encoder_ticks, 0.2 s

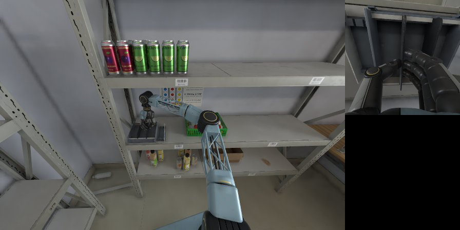R joints 26 80 96 78 100 -93 156, 840 175 998, 2 8 -100, 23 97 8, 0, tips 0 -12 175, 30 10 178, 0 10 177, -30 10 177. Torso joints 482. Base. Head -15 34. Camera 26 180 1652, 80 -22 -56, -27 -96 0
2349,2963,3135,2930,3186,989,3820,0,0,-12,175,30,10,178,0,10,177,-30,10,177,482,0,0,2048,1872,2436

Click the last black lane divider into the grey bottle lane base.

2349,2972,3126,2933,3179,999,3821,0,0,0,170,30,3,175,0,3,174,-30,4,175,481,0,0,2048,1872,2436
